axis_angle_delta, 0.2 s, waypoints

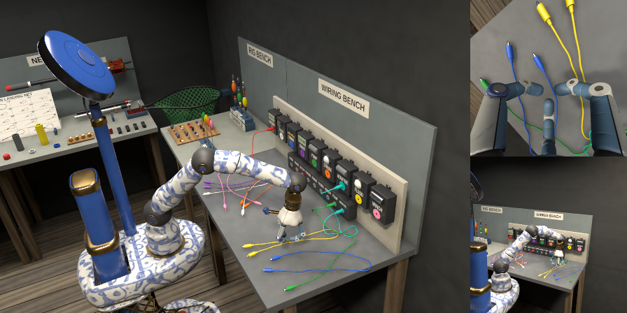R 475 -273 895, -18 3 -98, 87 48 -15, 21, tips 0 -18 133, 16 9 133, -16 10 133. Base. Camera -45 -1334 1930, 28 83 -49, 92 -37 -10

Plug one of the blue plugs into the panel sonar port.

position: -2.7 -2.0 -0.1; rotation: 0.00 0.36 -0.93 20.9; gripper: 2.0; thumb: 0.0 0.0 0.0; index: 0.0 0.0 0.0; middle: 0.0 0.0 0.0
base: 0.0 0.0 0.0
